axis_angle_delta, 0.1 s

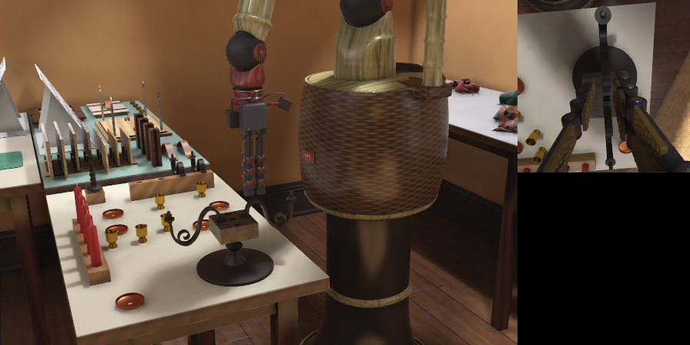R 457 197 947, 1 2 -100, 10 99 2, 25. Base. Camera 958 1289 1378, -41 -86 -32, -90 44 -3

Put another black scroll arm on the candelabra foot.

position: 0.0 -3.9 0.8; rotation: 0.02 0.11 -0.99 6.5; gripper: 3.4
base: 0.0 0.0 0.0
